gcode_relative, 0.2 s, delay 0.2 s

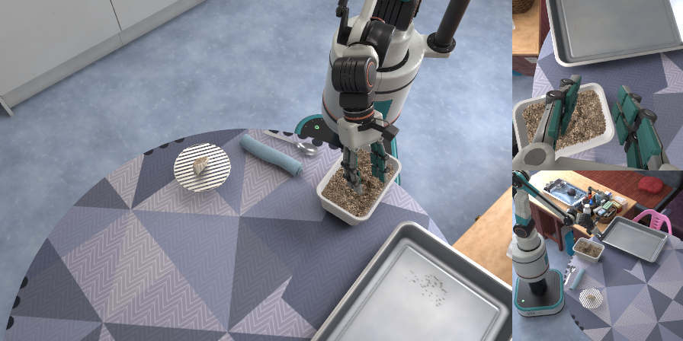R 570 -90 227, 43 25 -87, 50 -86 0, 56. Camera 1095 -291 1110, -51 -5 -86, -8 100 -2

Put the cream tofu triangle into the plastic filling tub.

G4 P0
